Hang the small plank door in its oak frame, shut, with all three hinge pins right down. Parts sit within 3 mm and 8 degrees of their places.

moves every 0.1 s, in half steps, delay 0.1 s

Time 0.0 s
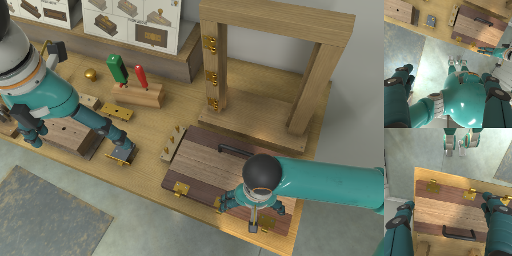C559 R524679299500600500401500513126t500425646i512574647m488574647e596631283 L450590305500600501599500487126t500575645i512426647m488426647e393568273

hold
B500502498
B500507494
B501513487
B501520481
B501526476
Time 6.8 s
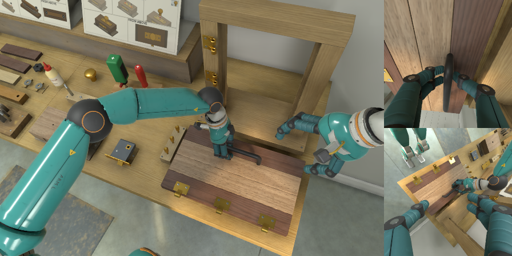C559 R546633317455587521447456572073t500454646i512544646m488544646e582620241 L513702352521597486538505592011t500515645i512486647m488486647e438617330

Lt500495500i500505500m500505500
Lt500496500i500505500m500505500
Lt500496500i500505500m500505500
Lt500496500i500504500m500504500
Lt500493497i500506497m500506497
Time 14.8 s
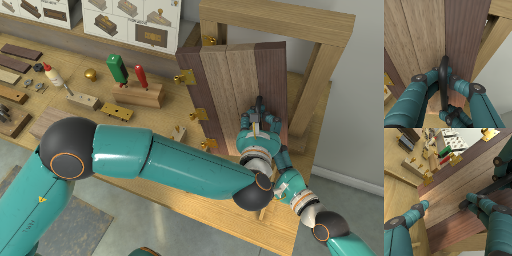C559 R530669331451521584531414540074t500454646i512542646m488548646e587642213 L532640345524532592597487480000t500498641i512499645m488496646e452585297

R495530531518510509500m500491500 L519512485521512511500e525516481
R496528530514508507500i500513501m500490500 L516514486520512510500e523514480
R495524527513506506500i500513501 L513514484515510510500
R496514525510506503500i500514501m500488500 L510506485512508508500
R496514521505504503500 L509506482508506506500e512514499
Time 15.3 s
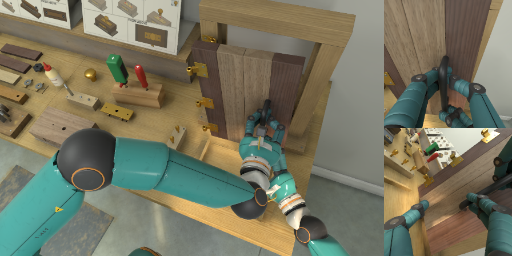C559 R530675336457503590541411522074t500454646i512543646m488548646e584662215 L536644346531519593595498469000t500498641i512499645m488497646e457589294

R497506514502500501500i500515500m500487500
hold
Rm500486500
Ri500516500m500485500
R496500512496498498500m500484500 L504496484
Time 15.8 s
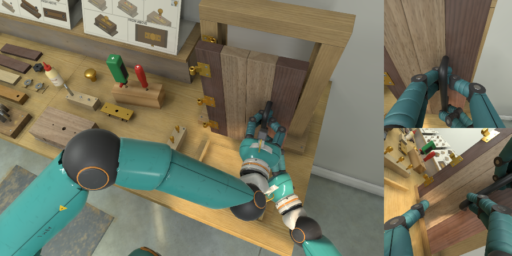C559 R530677337460498592543411517075t500454646i512543646m488549647e582669215 L536646346533516593594501467000t500498641i512499645m488497646e457591296

R499506524496502498500 L509502496501506503500
R503514535496508498500i500517500m500483499 L513510509501510503500
R504518542496510498500m500482499 L516514517499512502500
R505518543495510497500 L518514518500514500500
R504514538495508497500i500518500m500481499 L516510513500514500500
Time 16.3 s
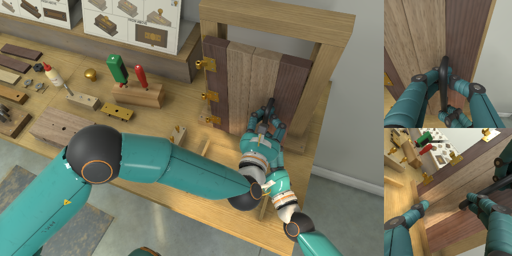C559 R532681343467497594545412513074t500454646i512543647m488548647e583666221 L539649351539516591592502460000t500498641i512499645m488497646e457593299

R502510532496506498500m500480498 L513506504500512500500
R497506523496502498500i500518499 L509500496
Ri500519499m500479498
hold
Rm500478498
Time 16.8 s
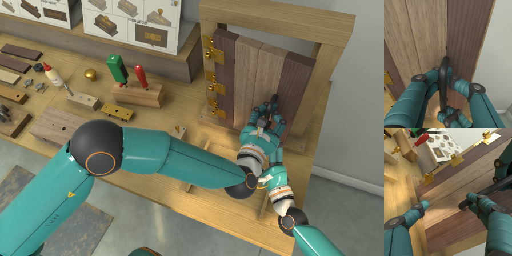C559 R533683347473498596545412511074t500454646i512543647m488548647e583666227 L541652355545516588589501455000t500497641i512499645m488497646e456596303

Ri500520499
R497500514m500477498 L505494489
R499502520i500521498m500476497 L507496495
R499504524 L509498500
R497502523m500475497 L509498500
R498502521i500522498 L508496497
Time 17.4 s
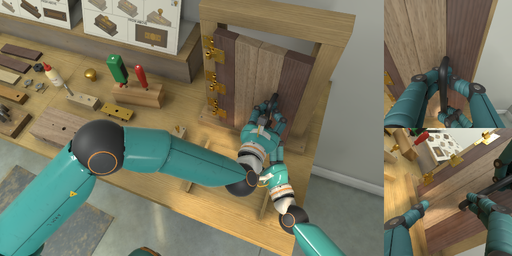C559 R534684349473498596545411511074t500454646i512543647m488548647e582667228 L542653357545516588589501455000t500497641i512499645m488497646e456597304

R499500520m500474497 L507494495
R499502520i500523498 L507496495
R498502521 L507496495502498501500
R499500520m500473496 L507496495
R500500518i500523498m500472496 L506496492
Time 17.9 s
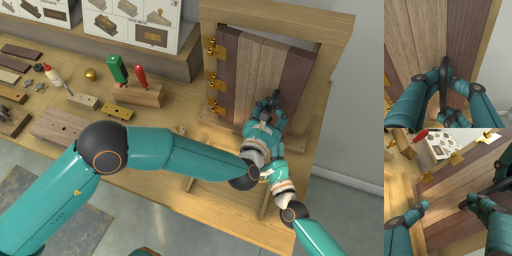C559 R535684352472498596545411511074t500454646i512543646m488548646e581669230 L543653360544516588589502455000t500497641i512499645m488497646e457600305

R498500517i500524498 L507494490
R496500516m500471496 L508494488
R495498515 L506492487
Ri500525498m500470496 L507492486
R494496513 L507490486
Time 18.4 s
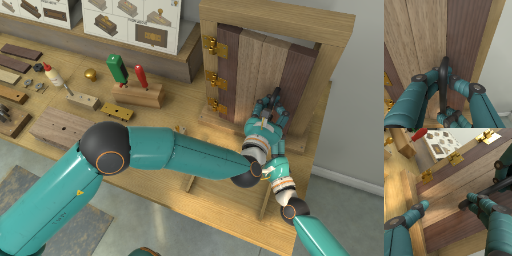C559 R536684354473498596545411510074t500454646i512543646m488548647e581670231 L544653362544516589590502455000t500497641i512499645m488497646e457601305

R493496514m500469495 L509490487
R493496514
R491496513i500526498m500468495 L508490484
R491496513i500527497 L509490482
R491494513m500467494 L509490482
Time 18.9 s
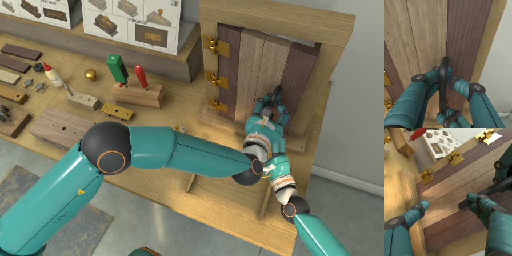C559 R536684355473498596545411511074t500454646i512543646m488548647e580670232 L545653363544516589590502456000t500497641i512499645m488497646e458601305

R489494513 L509490482
R488494514i500528497 L509490482
Rm500466494
R487496512i500529497 L508490479
hold
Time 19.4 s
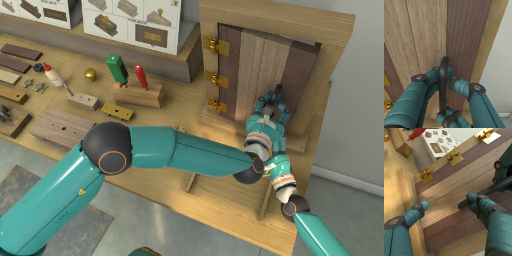C559 R536684356473498596546412510074t500454646i512543646m488547646e580670232 L545653364543516589590502456000t500497641i512499645m488497646e458602305

Ri500530497m500465494
Lt500481486
R491496513m500464493 L508490484
R496498518i500531496 L508490488
R500498522 L510492494
R505498525i500532497m500463493 L514492498
R507498526i500532496 L516492499
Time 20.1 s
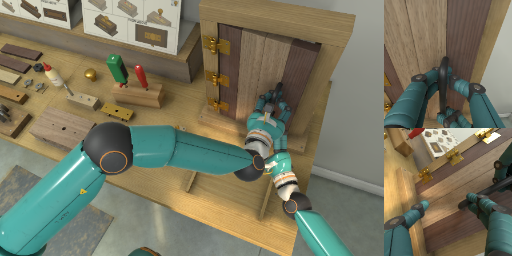C559 R538684358473498596545411510073t500454646i512543646m488547647e580671233 L546653366544516588589502455000t500497641i512499645m488497646e458603306

R508498524i500533496m500463492 L518492500
R508500524m500463492 L517494502
R507504521 L515498501499502502500
R504508515496496500500i500534496 L509502500
R502510510m500463491 L504506497
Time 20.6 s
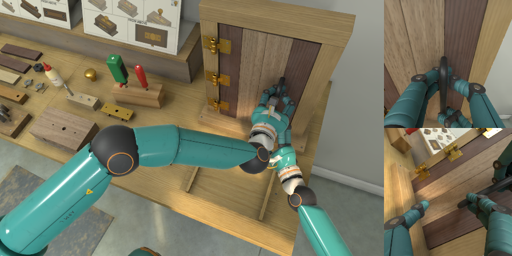C559 R541684362472498596544411511073t500454646i512542646m488546647e576678234 L549653370544516588590502455000t500497641i512499645m488497646e459607307

R501514507i500534495 L501510498
R503516508i500534495 L502512501m500522487
Ri500534495m500462491 L500512500499500502500e506500492
Le506498492
Lt500480485i500519489
